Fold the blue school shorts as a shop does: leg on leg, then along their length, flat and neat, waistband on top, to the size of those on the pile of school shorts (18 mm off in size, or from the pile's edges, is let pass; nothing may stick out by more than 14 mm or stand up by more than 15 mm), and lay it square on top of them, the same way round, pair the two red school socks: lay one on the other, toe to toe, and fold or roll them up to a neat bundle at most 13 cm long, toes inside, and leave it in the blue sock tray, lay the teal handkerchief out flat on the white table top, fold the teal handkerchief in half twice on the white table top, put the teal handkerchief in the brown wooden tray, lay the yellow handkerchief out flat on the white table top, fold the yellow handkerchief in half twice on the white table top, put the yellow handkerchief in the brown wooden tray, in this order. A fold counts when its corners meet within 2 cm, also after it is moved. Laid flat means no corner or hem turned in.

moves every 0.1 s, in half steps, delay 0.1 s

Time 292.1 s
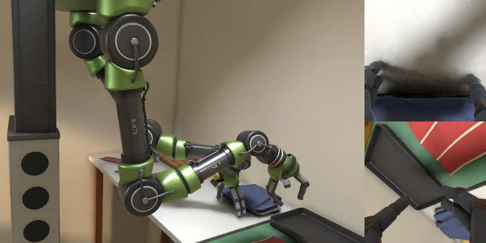C512 R588605490535591523406533512046t500468646i512531646m488531646e476589450 L552640547511599508452498587126t500575645i512426646m488426646e469573538

L509498509
L510498511
L510498511
L511498508
L509500507
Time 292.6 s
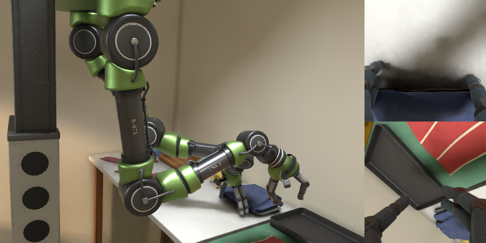C512 R588605490535591523406533512046t500468646i512531646m488531646e476589450 L555640549511599508452499587126t500575645i512426646m488426646e472571539

L507498505
hold
hold
hold
L500498502
L501500504
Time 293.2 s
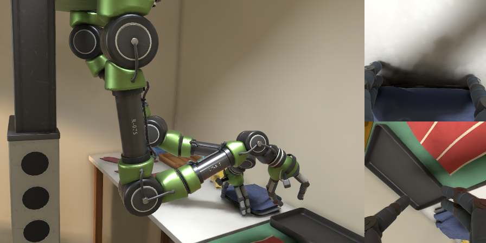C512 R588605490535591523406533512046t500468646i512531646m488531646e476589450 L557640550511599508452498587126t500575645i512426646m488426646e474570539

L505500505
L505500507
L507498507
L507498507
L507496507
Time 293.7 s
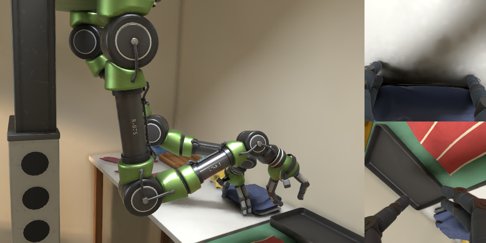C512 R588605490535591523406533512046t500468646i512531646m488531646e476589450 L558640551511599508451498587126t500575645i512426646m488426646e476569539

L507498507t500500501
L505498505
L505500503t500499501
hold
Lm500501501
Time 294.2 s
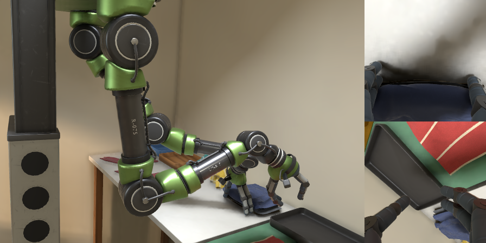C512 R588605490535591523406533512046t500468646i512531646m488531646e476589450 L560640552511599508452498587126t500576646i512426646m488426646e478567540

L498498502t500499500
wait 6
L500498502t500500499
L503498504
L505498505
L505498505m500500499
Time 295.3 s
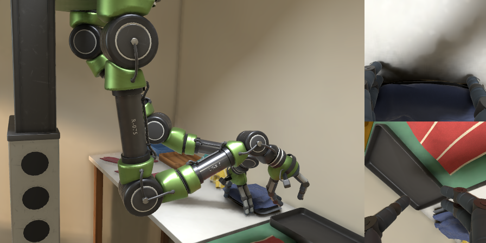C512 R588605490535591523406533512046t500468646i512531646m488531646e476589450 L560640553511599508452498587126t500575645i512426646m488426647e478567540

L505498505
L505500505
L503500506t500500501
hold
hold
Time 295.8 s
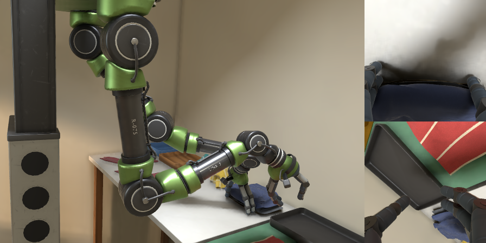C512 R588605490535591523406533512046t500468646i512531646m488531646e476589450 L562640553511599508452498587126t500575645i512426646m488426646e480565540

hold
L498498500m500500501
hold
Lm500501501
L496498499
L489498496
L478498489
L467498481
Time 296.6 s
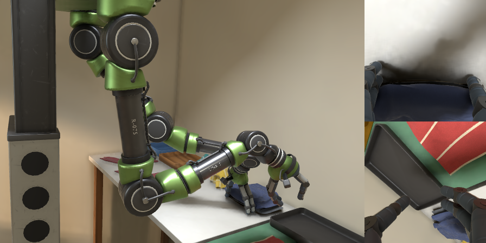C512 R588605490535591523406533512046t500468646i512531646m488531646e476589450 L561640553511599508451498587126t500575646i512426646m488426647e480566540

L456496474500502500500
L453492473502504498500
L452484475503508495500
L455474481507510493500
L457466484507512493500
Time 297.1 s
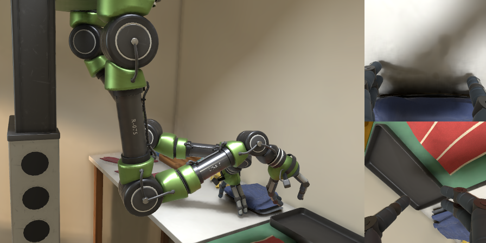C512 R588605490535591523406533512046t500468646i512531646m488531646e476589450 L553638548513599509454498589126t500575646i512426646m488426647e470573538

L462460490509514493500
L465456497509514493500
L468454503509512493500
L473454506507510493500
L479460509505508495500
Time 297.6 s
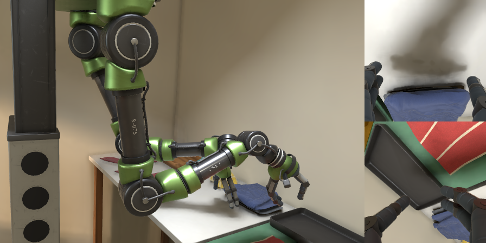C512 R588605490535591523406533512046t500468646i512531646m488531646e476589450 L546629547520597514463495593126t500575646i512426646m488426647e457581538

L485470508505506495500
hold
L496492503
hold
hold
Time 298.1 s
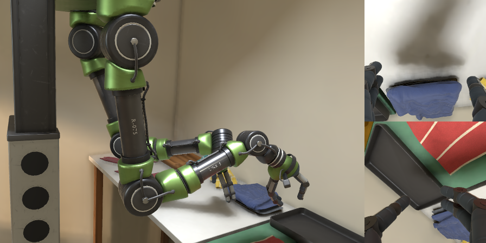C512 R588605490535591523406533512046t500468646i512531646m488531646e476589450 L544625548523596515466493594126t500575646i512426646m488426647e452583538

hold
R495498509500498498500t500506500i500494500m500494500 L489492508500502500500
R491498522499496496500t500512500i500488500m500488500 L476484516
R488500538499492494500t500512500i500488500m500488500 L460474530502504500500
R483500551498490490500t500513500i500488500m500488500 L449468538502506500500
R483502561498488490500t500506500i500489500m500489500 L442464545504506499500
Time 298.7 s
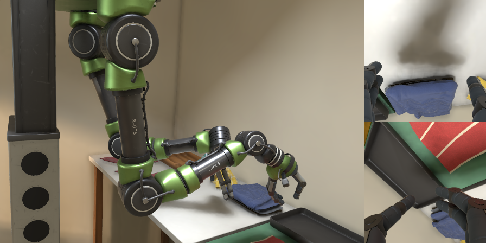C512 R588605493536590524407535510027t500478646i512522647m488522647e475589450 L541622550523596515467493594126t500575646i512426646m488426647e449584539

R481504564498486488500t500506500i500495500m500495500 L440462545504506499500
R482506565498486490500t500504500i500495500m500495500 L438464546504506499500
R480506568498486488500t500507497i500496498m500496498 L438464546504508499500
R478506570500486488500t500502500i500498500m500498500 L438466546504508499500
R479506572500486488500 L438466548504506499500
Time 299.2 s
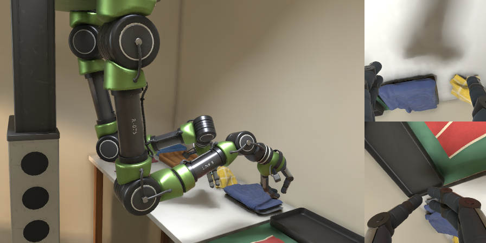C512 R584606507541587526409542500006t500488645i512511646m488512646e474590451 L529615560525596516472491595126t500575646i512426646m488426647e437588543

R477510574498486488500m500500501 L438468546502504500500
R477510576496484488500 L438470546502504500500
R477514576497484490500 L438472544502502498500
R477516576497486490500 L438474544
R477518576497488490500 L440474544
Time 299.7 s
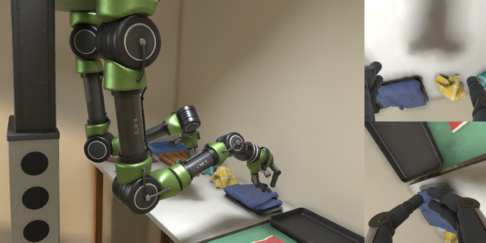C512 R580608523545584529414550489006t500488646i512511647m488511647e474589452 L516608570526595517475490596126t500575646i512426646m488426647e426590545

R475520577497488490500 L442474541502500500500
R477524574497486490500 L444476541504500499500
R477526574497486490500 L445478539
R477526572497486490500 L447480538502500498500
R477528572497486490500 L449480538502500498500
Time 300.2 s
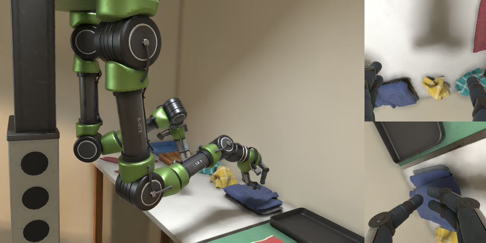C512 R576613539548582531419555480006t500488646i512511647m488511647e475589456 L503603579527595518475489596126t500575646i512426646m488426647e415590545

R476534570494484489500 L451484538
R476538568494482487500 L455486537
R477544562494486489500 L463490536502500498500
R478550556497490494500 L471494533
R484548541497494496500 L480498525
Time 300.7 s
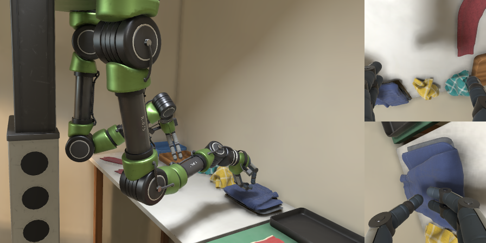C512 R571621555551579533427561469006t500488646i512511647m488511647e477588462 L494600588528594518475489596126t500575646i512426646m488426647e408590543

R490540526 L488500516
R494526511500496498500 L493500507
R497510505500498500500
R498502500
hold
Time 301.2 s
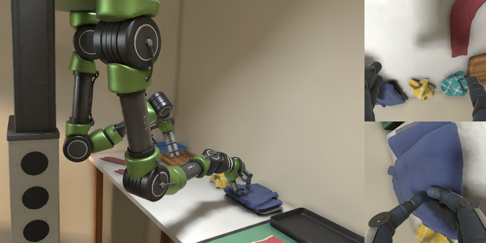C512 R569629561552579534429562465006t500488646i512511647m488511647e479587465 L491600591529594519475489596126t500575646i512426646m488426647e406589542

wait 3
R499498496 L499498496
hold
hold
R500498498 L500500498
hold
hold
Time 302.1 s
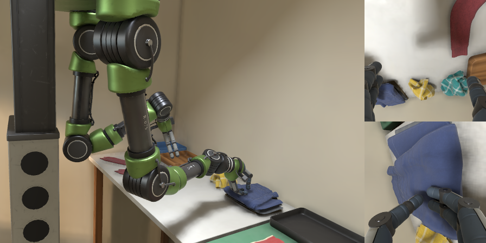C512 R569629561551579534429561465006t500488646i512511647m488511647e479587465 L491600591529594519475488596126t500575646i512426646m488426647e406589542

R500502500
R500504498
R500510498
R498514498
R498518498
R498518498
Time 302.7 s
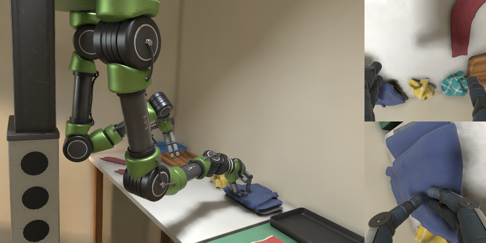C512 R569630561551579534429561465006t500488646i512511647m488511647e479587465 L491600591529594519475488596126t500575646i512426646m488426647e406589542

R498520498
R500520498
R500518498
R500514498
hold
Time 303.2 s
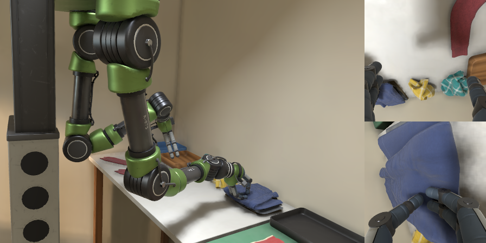C512 R569634561551579534429561465004t500488646i512509646m488509646e479587466 L491600591529594519475488596126t500575646i512426646m488426647e406589542

Ri500503501m500503501
hold
Ri500505502m500504501
hold
Rm500505502
Ri500506503m500505502
Ri500507503m500505502
Rm500505502
Rm500506502
Ri500507502
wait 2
Ri500507502
R500502498
R500496498
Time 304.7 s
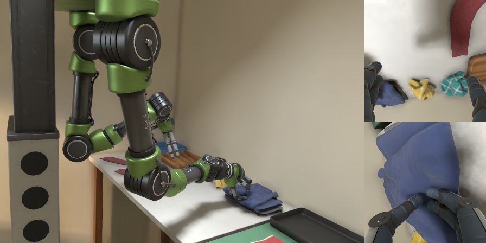C512 R569635561551579534429561465005t500488646i512510646m488510647e479587466 L491600591529594519475488596126t500575646i512426646m488426647e406589542

R500488498
R497478496
R497470496
R498464498
R502462500i500502501m500501500
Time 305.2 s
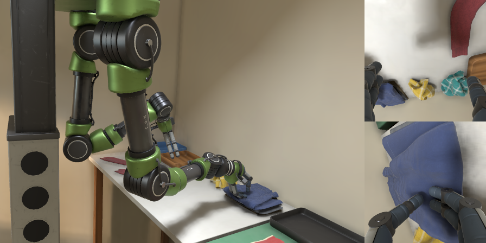C512 R569631561551579534429561465009t500488646i512515648m488514648e479587465 L491600591529594519475488596126t500575646i512426646m488426647e406589542

R509466505i500497499m500497499
R516474510i500495499m500496499
R522482515i500495498
R527490516
R531492518
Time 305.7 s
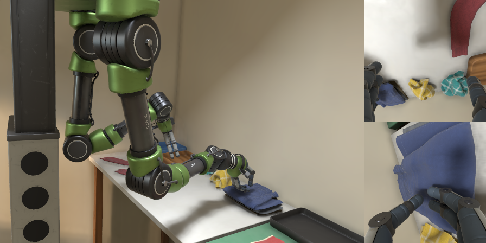C512 R572625563551579534429561465006t500488646i512512647m488511647e480587467 L491600591529594519475488596126t500575646i512426646m488426647e406589542

R531498516
R531500516
R528506514
R524510514
R518518509
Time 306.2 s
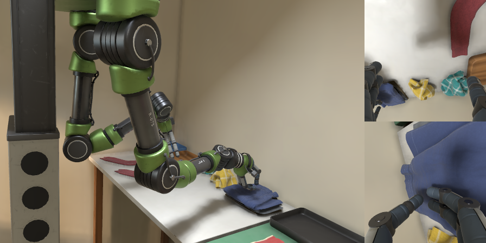C512 R579626566551579534429561465006t500488646i512511646m488511647e485584472 L491600591529594519475488596126t500575646i512426646m488426647e406589542

R511526504
R504532499
R500534498
R500532498
R498526498
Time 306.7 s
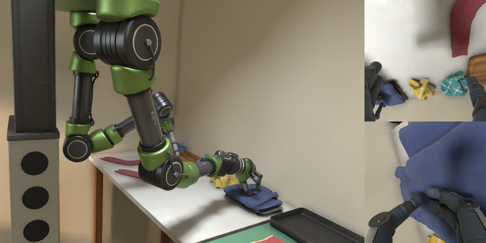C512 R581632567551579534429561465006t500488646i512511646m488511647e488583475 L491600591529594519475488596126t500575646i512426646m488426647e406589542

R498520498
R498512498i500501501m500501500
hold
Ri500504502
Rm500504501
Ri500505502
hold
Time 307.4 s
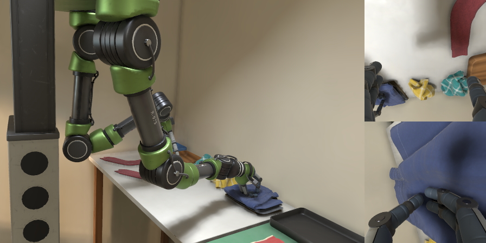C512 R581635568551579534429561465004t500488646i512509646m488509646e488582476 L491600591529594519475488596126t500575646i512426646m488426647e406589542

Ri500506502m500505502
hold
Ri500506502
Ri500506502
Ri500506502m500505502
Ri500507502
hold
Rm500505501
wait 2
R499498496
R499492496i500506502
R499482496i500506502
R498472498
R498466498m500502501
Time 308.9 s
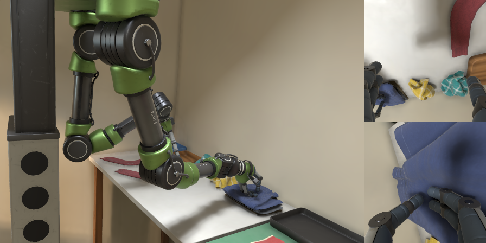C512 R581633568551579534429561465008t500488646i512513647m488513647e488582475 L491600591529594519475488596126t500575646i512426646m488426647e406589542

R498462498i500502501
R506466497i500498500m500497500
R513470494i500496499m500496499
R525480492i500496498
R531486491
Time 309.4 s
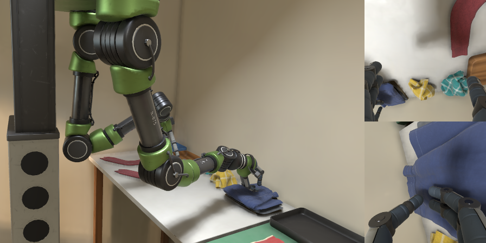C512 R582626567551579534429561465007t500488646i512513648m488512647e488583475 L491600591529594519475488596126t500575646i512426646m488426647e406589542

R533492493i500498499
R533494493
R535496491
R535498491
R535500491
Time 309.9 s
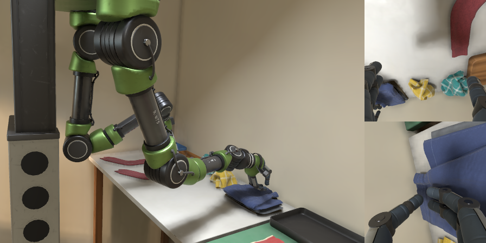C512 R590625566551579534429561465006t500488646i512511646m488511647e491581476 L491600591529594519475488596126t500575646i512426646m488426647e406589542

R533504489
R529510490
R523516492
R516522496
R506530497
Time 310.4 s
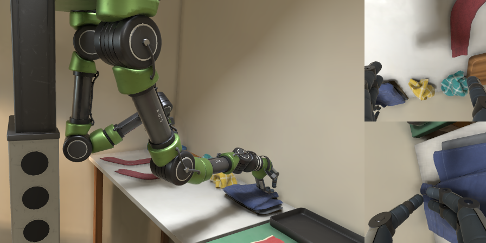C512 R596627564551579534429561465005t500488646i512511646m488511647e496579478 L491600591529594519475488596126t500575646i512426646m488426647e406589542

R500532498
R498532498
R498528498
R498522498
R498514498
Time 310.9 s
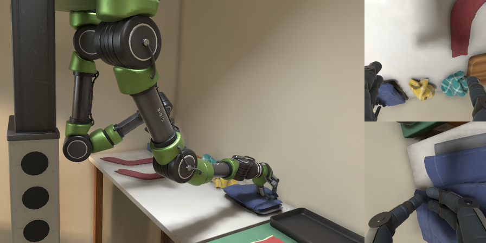C512 R597634564551579534429561465005t500488646i512510646m488510647e497578479 L491600591529594519475488596126t500575646i512426646m488426647e406589542

hold
Ri500502501
Rm500502500
Ri500503501
Rm500503501
Ri500504501
Ri500504502
Ri500504502m500503501
Ri500504502
Ri500504501m500503501
Rm500503501
Ri500504501
Rm500504501
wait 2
R499490496i500504501
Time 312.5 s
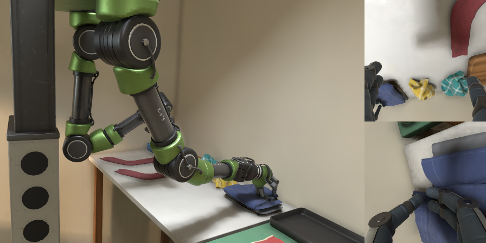C512 R597635564551579534429561465005t500488646i512510647m488511646e498578480 L491600591529594519475488596126t500575646i512426646m488426647e406589542

R499476496
R497456496i500504501
R497442496m500502501
R492434489501504504500i500500499m500499500
R487434480501508508500i500498499m500498499
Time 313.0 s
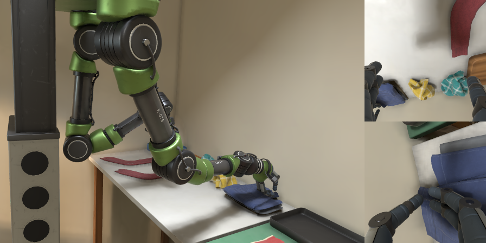C512 R597628564551579534429561465009t500488646i512514648m488514647e497579478 L491600591529594519475488596126t500575646i512426646m488426647e406589542

R479444467502510512500i500497499m500497499
R471454458502510512500
R466462451502510512500
R464470447502510510500
R459476445502510510500
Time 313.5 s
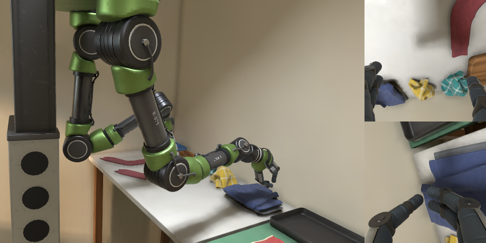C512 R592617556547582531422555472006t500488646i512511646m488511646e492582473 L491600591529594519475488596126t500575646i512426646m488426647e406589542

R458482448502512510500
R457490454504518514500
R459496460506526515500
R458498462507532517500
R458498462507534519500
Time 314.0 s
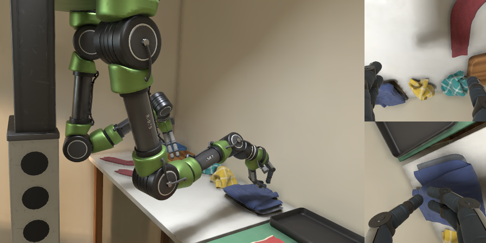C512 R583615546543586528414548484006t500488646i512511646m488511646e485586466 L491600591529594519475488596126t500575646i512426646m488426647e406589542

R454500461507534519500
R451502459509534519500
R447502459509534519500
R445506458509534519500
R445506458507534517500
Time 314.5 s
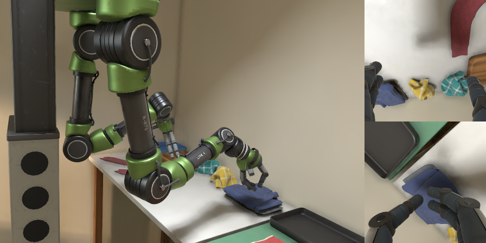C512 R573615538537590524407536509006t500488646i512511646m488511646e480587463 L491600591529594519475488596126t500575646i512426646m488426647e406589542

R445508460507532517500
R454506466506526515500
R464506473504520512500
R479504483
R489502492
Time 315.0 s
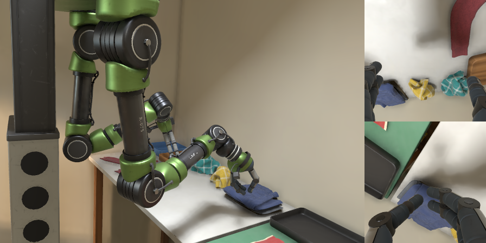C512 R563617530532592521408525530006t500488646i512511646m488511646e476589459 L491600591529594519475488596126t500575646i512426646m488426647e406589542

hold
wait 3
R500498500502500500500
R496498503500498500500t500492499i500508500m500508500 L497500496500502502500t500492500i500509500m500508500
R491496507498496502500t500488499i500512500m500512500 L497502490499508506500t500488500i500513500m500512500
R482492513495492505500t500490500 L496506484498518510500t500489499i500512500m500510499
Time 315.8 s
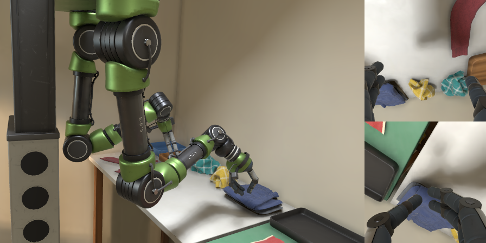C512 R562617530531593521408524530013t500484645i512514646m488514646e475589458 L491600591528594519476488596122t500570646i512432647m488432647e406589542

R475488522491486505500 L497510478494528513500t500490499i500511500m500510499
R470484527489482506500i500502500 L494514475492536515500t500489500i500512500m500511500
R466482529489480508500 L494514473493538517500t500488500i500512500m500512500
R464482530489480508500 L494514473494540517500t500488500i500512500m500512500
R464482528489478508500 L494512475496540517500t500498500i500501500m500500499
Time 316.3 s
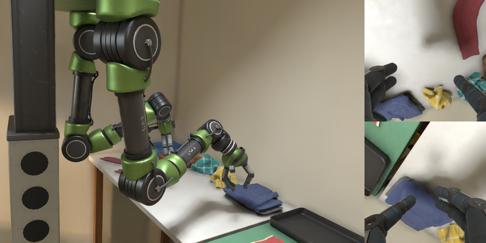C512 R556615535525595517404522518029t500477646i512522646m488522646e476588461 L490603586521597509499491600085t500552646i512451647m488449647e405589542

R464482528489478506500 L494510475496540515500t500492500i500506500m500506500
R464480528489478506500 L492510477496540515500t500497500i500503500m500504500
R461480526487478506500 L493508479496542515500t500495500i500504500m500505500
R461480526487476508500 L493508479498542512500t500493500i500506500m500506500
R461478524487476506500 L495506481500542512500t500483498i500513499m500513499
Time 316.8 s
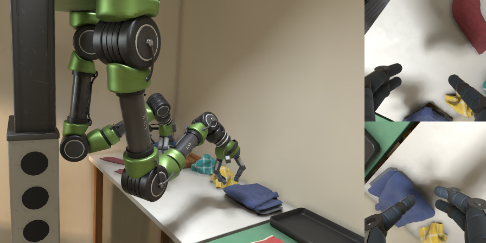C512 R548611541518598512402518500029t500477646i512522646m488522646e477587465 L489605581511599501530495595071t500544646i512457647m488456646e404589541

R459478524489474506500 L495506481500542510500t500501500i500500499m500501500
R459478524489474506500 L495506483500542510500t500506500i500496500
R459478522489474506500 L495506483502542510500
R463478522489476506500 L496504484501538508500
R468482517490480503500 L498502488501532506500
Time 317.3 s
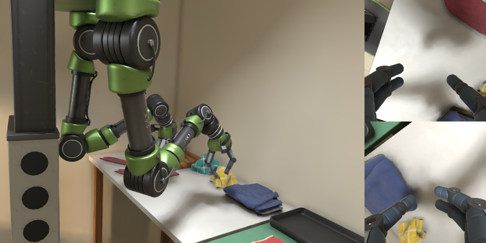C512 R540607547512599506403513480029t500477646i512522646m488522646e478586469 L488607577502600500558499581067t500543645i512458647m488459646e402589541

R477488512494486503500 L499500492501522504500
L499500496
hold
hold
hold
B500502501
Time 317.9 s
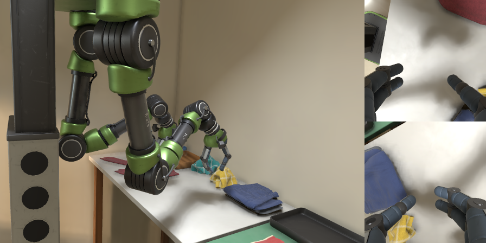C512 R536605549510599503405511472029t500477646i512522646m488522646e478586472 L488607576500600500568500573068t500543645i512458647m488458646e401589540

B500509505
B500519510
B500530515
B500540519
B500548524
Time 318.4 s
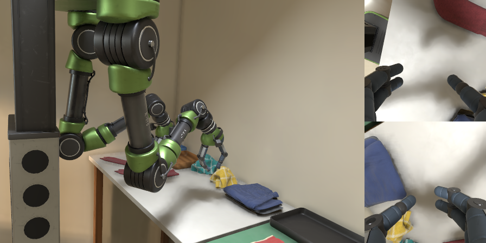C512 R532605556510599504405510470029t500477646i512522646m488522646e476586479 L483607583500600500566500575068t500543645i512458647m488458646e397589546

B500555527
B499560530
B499564532
B499566534
B499567534
